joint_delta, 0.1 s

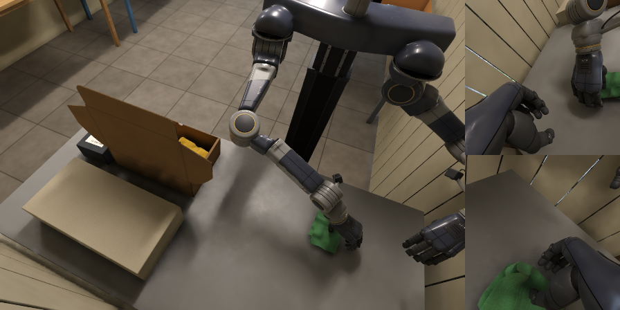R joints -10 70 -92 57 91 -44 -29, 434 218 803, 0 0 -100, 0 100 0, 41, tips 15 19 124, 21 74 125, 4 75 125, -12 75 121, -28 77 109. L joints 82 64 -66 94 89 -80 -36, 461 360 963, 7 -6 -100, -76 65 -9, 24, tips 15 -27 124, 21 -66 126, 4 -67 125, -13 -67 121, -27 -69 110. Torso joints 549. Base. Camera 858 -24 1642, -55 -21 -81, -40 92 4

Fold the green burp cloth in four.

R500497499500498502499500t500500500i500500500m500500500r500500500l500500500 L500500500500500500500499t500500500i500499500m499500501r500500500l500500500 B500500500
